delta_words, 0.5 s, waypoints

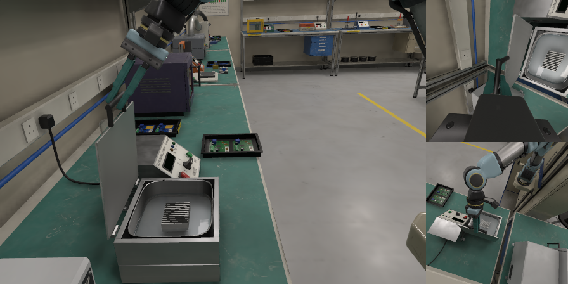R -201 172 609, -57 81 -16, 82 58 -1, 12. Camera 1395, -1 40 91, 100 3 0

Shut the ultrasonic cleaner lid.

R right 102 down 29 near 2 tipright 1 close 11
